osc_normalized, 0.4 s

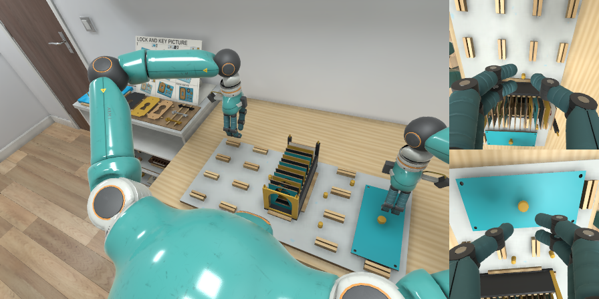R 435 -275 142, -4 0 -100, -100 0 4, 26, tips 0 -22 146, 12 21 147, -12 21 147. L 470 187 234, 0 -1 -100, 100 1 0, 16, tips 0 17 145, 12 -16 147, -12 -16 147. Base. Camera -70 -161 798, 56 43 -71, 47 -87 -16

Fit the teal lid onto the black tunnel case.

[-0.006, -0.005, -0.354, 0.000, 0.000, 0.000, 0.59, 0.000, 0.000, 0.000, 0.000, 0.000, 0.000, 0.000, 0.000, 0.000, 0.000, 0.000, 0.000, 0.000, 0.000, 0.000, 0.75, 0.000, 0.000, 0.000, 0.000, 0.000, 0.000, 0.000, 0.000, 0.000, 0.000, 0.000, 0.000]
